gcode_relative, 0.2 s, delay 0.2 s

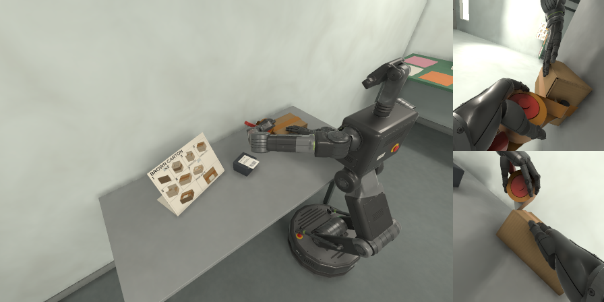R 444 -15 848, 40 16 -90, 85 29 43, 29, tips 55 104 74, 27 144 96, 5 153 101, -18 145 97, -41 125 83. L 556 156 949, 54 -44 -71, 12 88 -46, 96, tips 19 7 124, 22 -99 126, 1 -108 124, -14 -107 122, -27 -103 103. Base. Camera -395 950 1876, 67 -32 -67, -50 -86 -8

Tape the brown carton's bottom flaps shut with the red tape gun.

T1 G91 G1 X0.0 Y0.0 Z0.0 A0.0 B0.0 C0.0 S14.6
T1 M100 (index) -0.7 0.6 -0.4
T1 M100 (middle) -0.1 -0.4 1.3
T2 G91 G1 X-0.5 Y-4.3 Z1.2 A2.3 B0.1 C-0.2 S80.9
T2 M100 (little) -0.3 -1.0 -0.7
